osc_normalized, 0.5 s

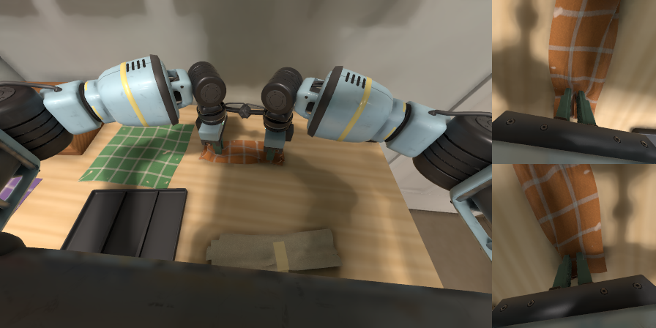R 540 -39 16, 0 0 -100, 100 -6 0, 12. L 550 120 15, 0 0 -100, -100 5 0, 12. Base. Head 5 55. Camera 207 6 431, 57 5 -82, 9 -100 0

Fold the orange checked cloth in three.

[-0.001, 0.000, 0.007, 0.000, -0.006, 0.001, 0.50, -0.004, 0.000, 0.007, -0.009, 0.001, -0.009, 0.49, 0.000, 0.000, 0.000, 0.000, 0.000]
